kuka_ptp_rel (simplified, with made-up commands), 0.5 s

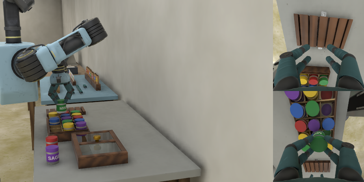R joints 116 -1 -102 116 107 -69 -53, 256 78 145, 5 1 -100, -96 27 -4, 25, tips 19 -19 130, 19 22 130, -19 22 130, -19 -20 130. L joints 119 91 -124 133 -94 87 34, 339 329 106, 0 0 -100, 99 -14 0, 43, tips 19 29 131, 19 -30 131, -19 -29 131, -19 29 131. Torso joints 682. Base. Camera -191 -1530 502, 46 87 -19, 88 -47 -1

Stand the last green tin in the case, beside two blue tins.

R: PTP_REL {A1 -0.71, A2 -3.67, A3 -0.12, A4 -1.05, A5 -1.00, A6 0.83, A7 1.38}
R: GRIP(10.3)
L: PTP_REL {A1 -0.04, A2 -0.01, A3 -0.04, A4 0.01, A5 -0.05, A6 -0.06, A7 0.02}
L: GRIP(42.7)
